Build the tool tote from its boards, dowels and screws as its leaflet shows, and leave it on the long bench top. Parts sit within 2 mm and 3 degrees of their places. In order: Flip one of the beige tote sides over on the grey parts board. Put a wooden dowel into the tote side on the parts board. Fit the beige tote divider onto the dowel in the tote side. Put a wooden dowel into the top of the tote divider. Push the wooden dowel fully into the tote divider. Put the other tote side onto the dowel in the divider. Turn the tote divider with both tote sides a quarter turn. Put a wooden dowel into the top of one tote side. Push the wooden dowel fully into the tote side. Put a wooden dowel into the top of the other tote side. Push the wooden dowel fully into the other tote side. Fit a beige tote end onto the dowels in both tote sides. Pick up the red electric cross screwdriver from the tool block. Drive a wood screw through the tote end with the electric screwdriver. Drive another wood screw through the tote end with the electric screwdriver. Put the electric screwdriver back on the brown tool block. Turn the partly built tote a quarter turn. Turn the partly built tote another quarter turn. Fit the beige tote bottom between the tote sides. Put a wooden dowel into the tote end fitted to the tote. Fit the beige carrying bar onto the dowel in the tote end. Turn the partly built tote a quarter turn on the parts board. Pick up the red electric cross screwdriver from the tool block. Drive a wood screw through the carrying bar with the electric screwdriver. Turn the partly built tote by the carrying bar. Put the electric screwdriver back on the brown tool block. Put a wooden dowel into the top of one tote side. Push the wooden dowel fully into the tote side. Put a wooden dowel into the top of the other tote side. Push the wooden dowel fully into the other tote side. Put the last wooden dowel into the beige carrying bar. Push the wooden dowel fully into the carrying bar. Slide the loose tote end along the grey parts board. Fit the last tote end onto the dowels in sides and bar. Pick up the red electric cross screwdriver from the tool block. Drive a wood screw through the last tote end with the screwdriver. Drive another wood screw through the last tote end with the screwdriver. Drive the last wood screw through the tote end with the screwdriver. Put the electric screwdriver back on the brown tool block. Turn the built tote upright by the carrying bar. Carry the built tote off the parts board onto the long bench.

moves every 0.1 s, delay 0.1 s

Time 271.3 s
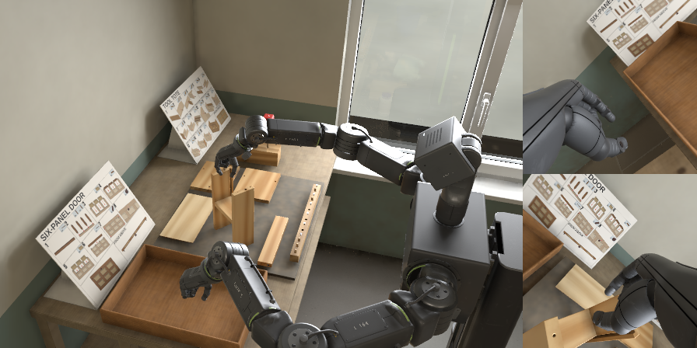C535 R474748597500600500404500529014t513521604i513558605m505536562r492534556l482533550e572713593 L461756476500600499596499471014t513479604i513442606m505464563r491466556l482467550e521714403

B498508500
B499506500
B499505500
B499505500
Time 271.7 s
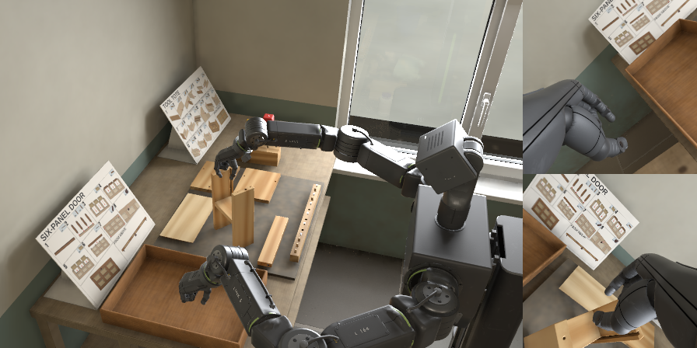C535 R474748594500600500404500529014t513521604i513558605m505536562r492534556l482533550e571713590 L461756473500600499596500471014t513479604i513442606m505464563r491466556l482467550e520714400

B499504500
B500503500
hold
hold
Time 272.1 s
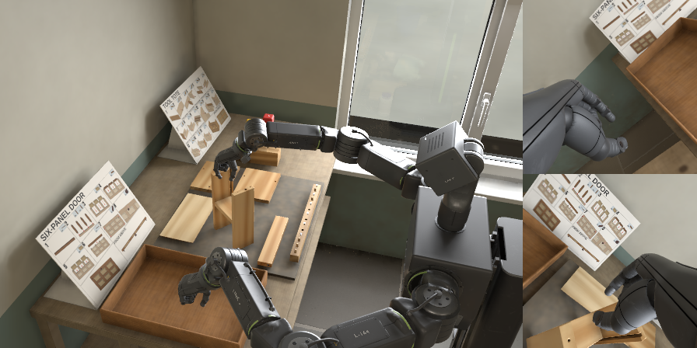C535 R474748593500600500404500529014t513521604i513558605m505536562r492534556l482533550e571713589 L460756471500600499596499471014t513479604i513442606m505464563r491466556l482467550e520714398

hold
hold
hold
hold
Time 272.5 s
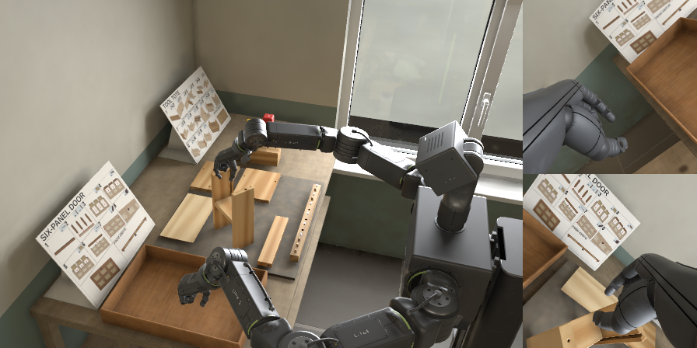C535 R473748593500600500404500529014t513521604i513558605m505536562r492534556l482533550e571713588 L460756472500600499596499471014t513479604i513442606m505464563r491466556l482467550e520714398

hold
hold
hold
hold
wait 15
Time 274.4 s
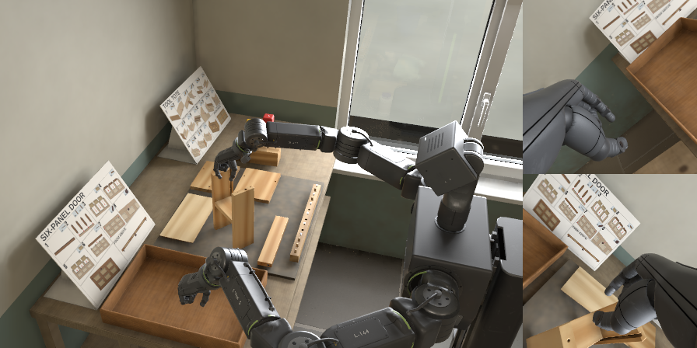C535 R473748593500600500404500529014t513521604i513558605m505536562r492534556l482533550e571713589 L460756471500600499596499471014t513479604i513442606m505464563r491466556l482467550e520714398

hold
hold
hold
hold
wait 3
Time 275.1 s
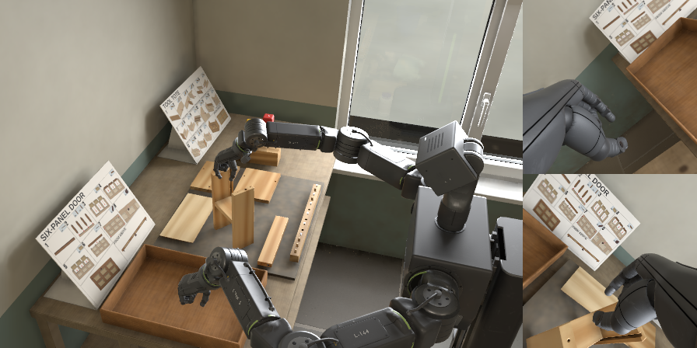C535 R473748593500600500404500529014t513521604i513558605m505536562r492534556l482533550e571713589 L460756471500600499596499471014t513479604i513442606m505464563r491466556l482467550e520714398

hold
hold
hold
hold
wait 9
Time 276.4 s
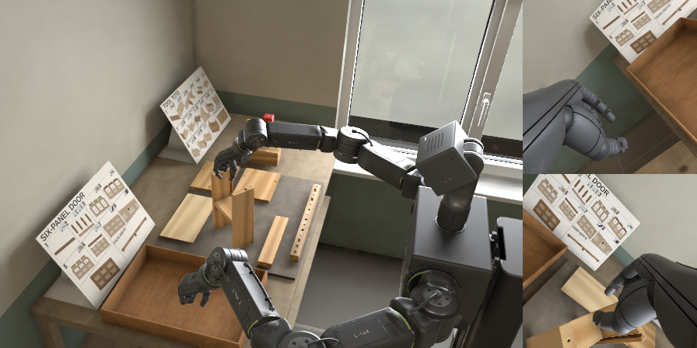C535 R473748593500600500404500529014t513521604i513558605m505536562r492534556l482533550e571713589 L460756471500600499596499471014t513479604i513442606m505464563r491466556l482467550e520714398

hold
hold
hold
hold
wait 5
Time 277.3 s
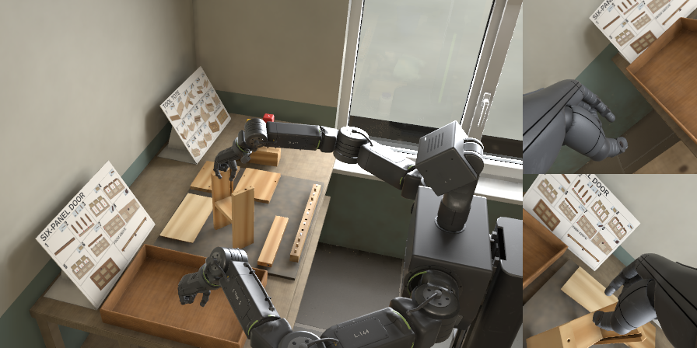C535 R473748593500600500404500529014t513521604i513558605m505536562r492534556l482533550e571713589 L460756471500600499596499471014t513479604i513442606m505464563r491466556l482467550e520714398

hold
hold
hold
hold
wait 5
